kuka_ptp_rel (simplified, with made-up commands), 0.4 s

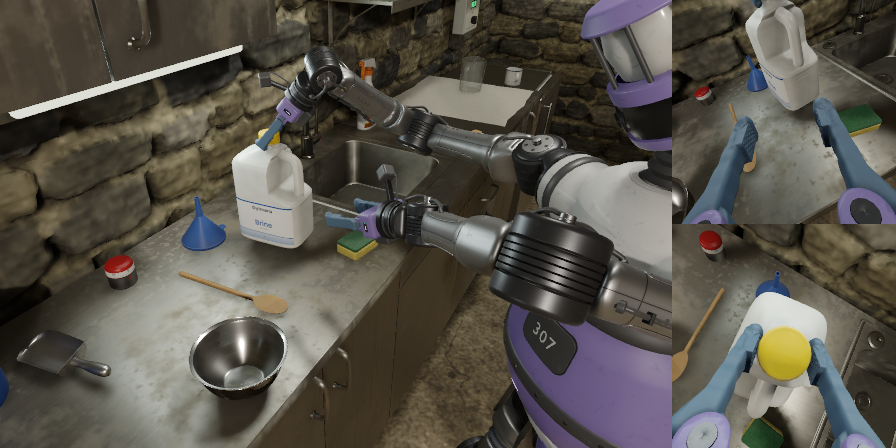R joints 67 68 -32 94 -126 96 37, 548 -562 294, 56 -31 -77, -48 -88 1, 44. L joints 113 -14 -112 90 18 -30 110, 428 -311 222, 43 -84 -32, -89 -46 2, 60. Torso joints 277. Camera 634 483 715, -19 -82 -53, -97 23 -1

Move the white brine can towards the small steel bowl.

R: PTP_REL {A1 0.10, A2 -4.55, A3 -1.28, A4 13.12, A5 -0.12, A6 7.55, A7 11.81}
R: GRIP(35.1)
L: PTP_REL {A1 -1.32, A2 -0.49, A3 -0.13, A4 -1.06, A5 -2.28, A6 0.12, A7 -0.11}
